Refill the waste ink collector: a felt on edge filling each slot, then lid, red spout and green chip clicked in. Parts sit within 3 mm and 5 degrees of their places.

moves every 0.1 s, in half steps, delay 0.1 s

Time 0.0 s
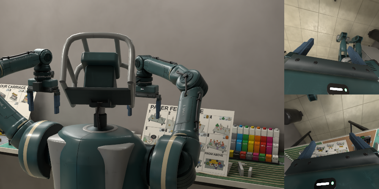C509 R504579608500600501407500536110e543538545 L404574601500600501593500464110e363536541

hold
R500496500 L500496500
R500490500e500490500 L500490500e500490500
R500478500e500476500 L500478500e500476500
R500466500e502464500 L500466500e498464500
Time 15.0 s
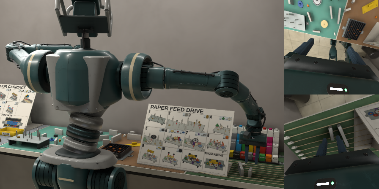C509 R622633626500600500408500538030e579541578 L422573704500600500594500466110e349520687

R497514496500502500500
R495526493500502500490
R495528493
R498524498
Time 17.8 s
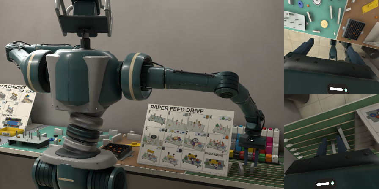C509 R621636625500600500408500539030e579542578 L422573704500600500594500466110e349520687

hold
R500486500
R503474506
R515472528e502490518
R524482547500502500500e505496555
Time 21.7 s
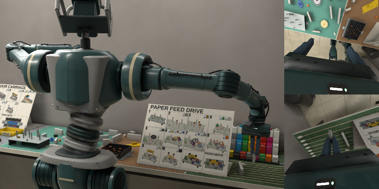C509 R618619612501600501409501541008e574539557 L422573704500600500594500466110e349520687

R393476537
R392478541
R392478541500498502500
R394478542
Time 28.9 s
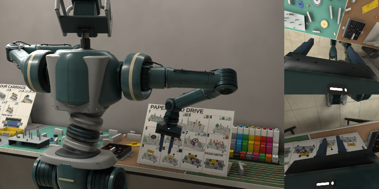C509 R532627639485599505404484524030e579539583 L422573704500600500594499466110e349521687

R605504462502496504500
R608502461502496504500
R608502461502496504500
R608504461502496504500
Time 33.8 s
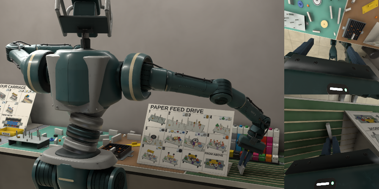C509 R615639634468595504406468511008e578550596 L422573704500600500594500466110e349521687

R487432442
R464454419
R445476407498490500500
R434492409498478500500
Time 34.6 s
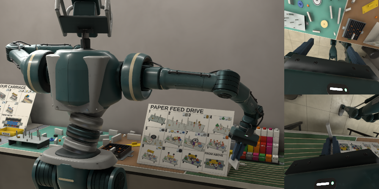C509 R596624606471596497405471489008e572538555 L422573704500600500594500466110e349521687

R393496515500452498500
R398496528500452498500
R399494538502452496500
R400494540502452496500
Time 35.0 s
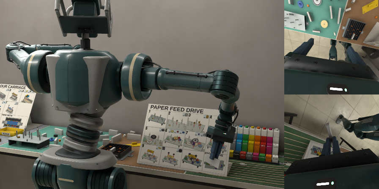C509 R574623608477596488414474457008e570538550 L422573704500600500594500466110e349521687

R400494540502454498500
R400494540502454498500
R402494543504452498500
R402494543504452498500
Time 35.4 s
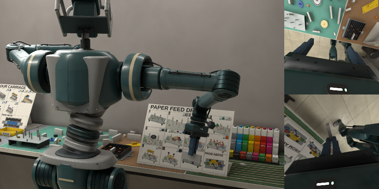C509 R553622617485597483433477429008e575539560 L422573704500600500594500466110e349521687

R400494542504452498500e525508606
R400494542504452498500
R404492543504454498500
R402494543504454500500
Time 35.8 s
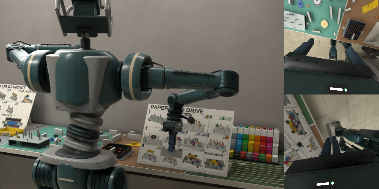C509 R532621627493598482462481410008e579541582 L422573704500600500594500466110e349521687

R402494543506452501500
R400494544506452501500e462514646
R400494544506452501500e446510645
R402496546506452501500
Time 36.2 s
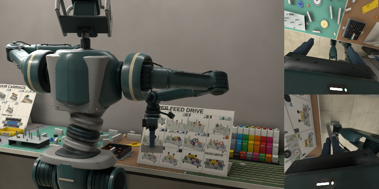C509 R511620636500599484495484401008e575544612 L422573704500600500594500466110e349521687

R403496551506452501500
R406496557504454502500
R411500568504452502500
R420504577506452503500
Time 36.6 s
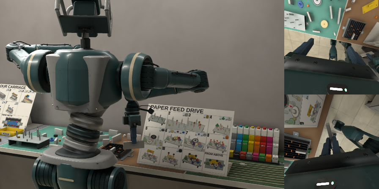C509 R491619647505599488529487405008e559547638 L422573704500600500594500466110e349521687

R431506586505452505500e424494561
R442508596505452505500
R453512603505452505500
R463516608505452505500
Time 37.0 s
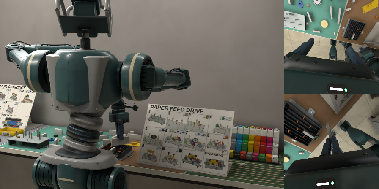C509 R476620664507600493560490421008e543546652 L422573704500600500594500466110e349521687

R469518609505452505500
R471518607505454505500
R474522602505456505500
R479526588503460504500
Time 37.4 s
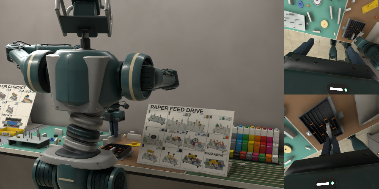C509 R468623687506600497584494446008e530548658 L422573704500600500594500466110e349521687

R487530559503472504500
R496530530504484502500
R503520512
hold
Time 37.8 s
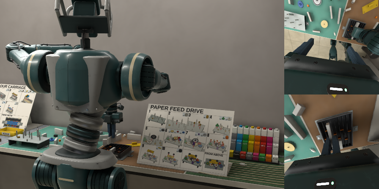C509 R465629700504600500594496465008e522552660 L422573704500600500594500466110e349521687

R502502500500500500500
hold
hold
R502508500
R504518500498500500500e494504501
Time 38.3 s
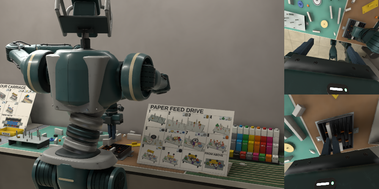C509 R465630700504600500594497466008e522553660 L422573704500600500594500466110e349521687

R502526500
R500528500
R500528500
R500526500
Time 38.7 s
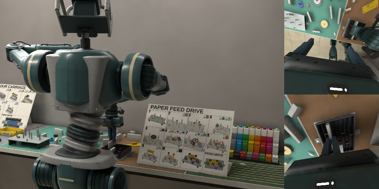C509 R465635700504600499594496466008e521555660 L422573704500600500594500466110e349521687

R500520500
R500514500500500500511
R500508500
hold
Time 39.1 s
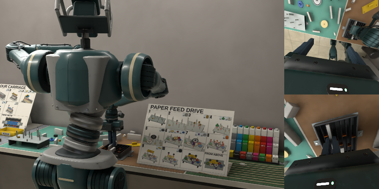C509 R465639700504600499594496466012e520558660 L422573704500600500594500466110e349521687

hold
hold
hold
R500480500 L505518505
R500458500500502500500 L511540511500498500460
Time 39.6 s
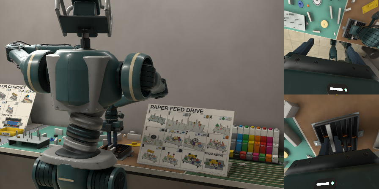C509 R465640700504600499594496466019e520558660 L422573704500600500594500466110e349521687

R504434498500508500500 L518564520500496500460
R511416491500514500500e534450500 L523582527500494500460
R526406483500520502500e551442494 L527596529500492500460
R540406473500522502500e560442487 L528602532502492500460
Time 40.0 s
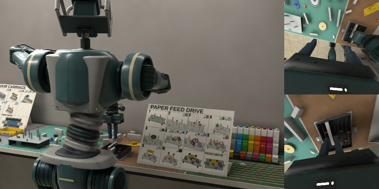C509 R466627699504600500592496461019e524551660 L425585708500600499595500469088e353525691

R552414466500524502500 L528602532502492500460
R561418461498524500500 L530604532500492498460e545536526
R566422458498524500500 L530604532500492498500
R566424458498524502500 L528600532502492498500
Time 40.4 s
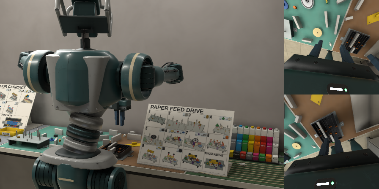C509 R476608692502600500584498446019e539539655 L431607715500600499597500474052e362533696

R566424458500524502500 L525596529502492500500
R566424458500524502500 L523586525502492500500
R566424458498524500500 L516568518
R565426460498522500500 L507544509
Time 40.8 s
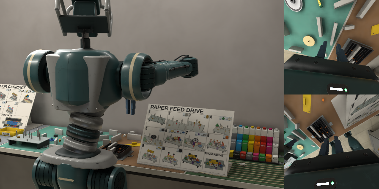C509 R490592683501600500573500432019e554531645 L437627721499600500598501480030e372543700

R561428461500522502500e548462437 L502522504e506508501
R555436464500520502500 Le506494503
R541452475498516500500 L502500500
R528468483498510500500
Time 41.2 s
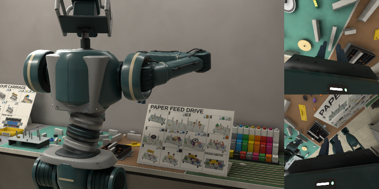C509 R503577675500600501562501421019e564524632 L438633722500600500598500481030e374545701

R513484492
hold
hold
hold
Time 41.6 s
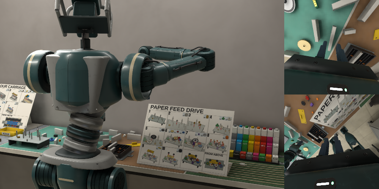C509 R507572673500600500558500419019e566522628 L438633722500600500598500481030e375545701

L498514504498496500500
L497528506498496498489
L500530504
L502522502
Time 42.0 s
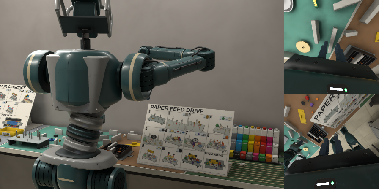C509 R507572673500600500558500419019e566522628 L437637723501600499598499482021e375547701

L500518502
L500518500
L500514498
L500506500
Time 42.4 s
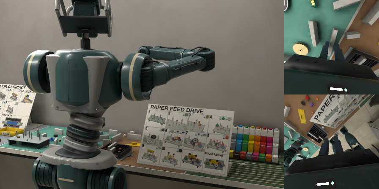C509 R507572673500600500558500419019e566522628 L438641723501600499598499482019e376549700

L500502500
L500500500500498500480
hold
hold
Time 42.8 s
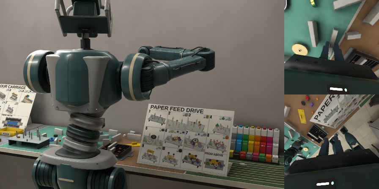C509 R507572673500600500558500419019e566522628 L438641723501600500599499483013e376550700

hold
hold
hold
L500482500
L502460500
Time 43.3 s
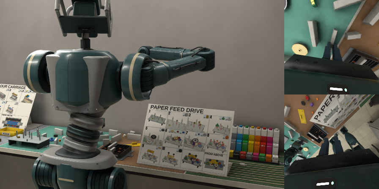C509 R507572673500600500558500419019e566522628 L438641723501600500599499483008e376550700

L513438494500504500500
L528428481500506502500
L555440464500508502500e527468509
L575462447500510500500e551482512
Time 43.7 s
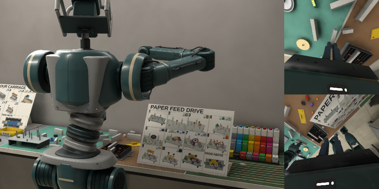C509 R507572673500600500558500419019e566522628 L440630721501600500598499481007e375545701

L586484440500510500500e567496512
L590496438500510500500e575502509
L592500437500510500500
L588502438500510500500
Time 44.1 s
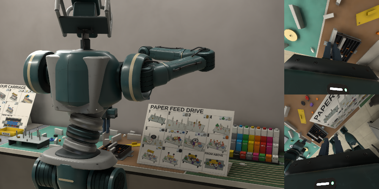C509 R507572673500600500558500419019e566523628 L458625709500600500597500474007e389543703

L582508441500510500500
L573512450500510498500
L550518466
L524522483500504500500
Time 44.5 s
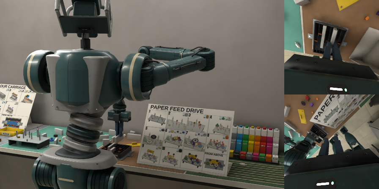C509 R507572673500600500558500419019e566522628 L475626697500600500594500467007e405546702

L507516495500502500500
Le506500499
hold
hold
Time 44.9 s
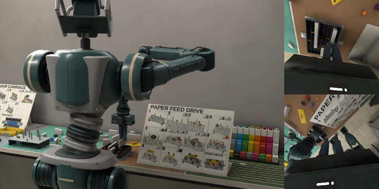C509 R507572673500600500558500419019e566522628 L478630695500600500594500466007e409548701

L502510502500498500500
L502520502
L502526502500498500500
L502528500
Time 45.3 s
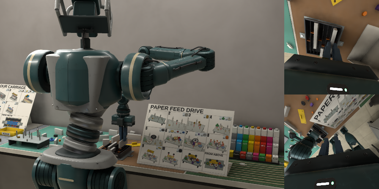C509 R507572673500600500558500419019e566522628 L478631695500600500594500466007e409549701

L500528500
L500526500
R502502502 L500526502
L502514500500500500511
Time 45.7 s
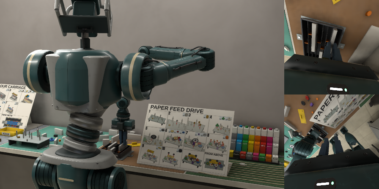C509 R507572673500600500558500419019e566522628 L478637695500600500594500467007e410552700

L500506500
L500502500
hold
hold
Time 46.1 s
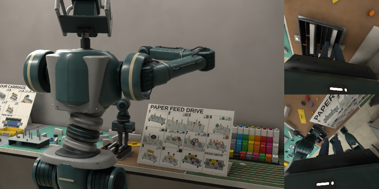C509 R507572673500600500558500419019e566522628 L478639695500600500594500467018e411554700

hold
L498482502
L491466507500498500511e487472508
L469460522500492500500
L441466537500488500500
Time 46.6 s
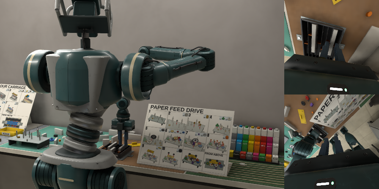C509 R507572673500600500558500419019e566522628 L478635696500600500595500467024e409551701

L421478551500486500500
L412490558500486500500
L408500557500486500500e417488500
L408500557500484500500e422486497
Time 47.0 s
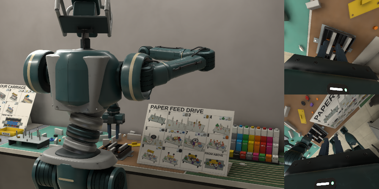C509 R507572673500600500558500419019e566522628 L463630706500600500597500476029e394547703

L410500558500484502500e428488493
L410502558500484502500e433490490
L410502560500484500500
L412502558500484500500
